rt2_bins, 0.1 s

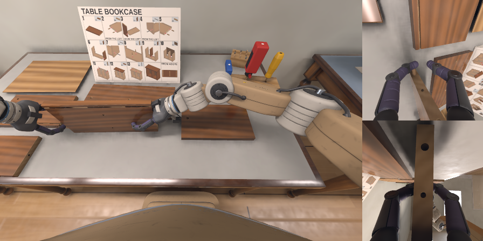R 388 167 65, 0 85 -52, -100 0 0, 10, tips 0 -12 145, 0 15 145. L 396 447 39, 42 -11 -90, 91 2 42, 17, tips 0 17 146, 0 -17 147. Base. Head 1 55. Camera 103 4 481, 57 0 -82, 1 -100 0

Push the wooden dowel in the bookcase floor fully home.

0 128 128 128 128 128 128 255 128 128 128 128 128 128 128 127 128 128 128 128 220 128 128 128 128 128 128 128 128 128 128 128
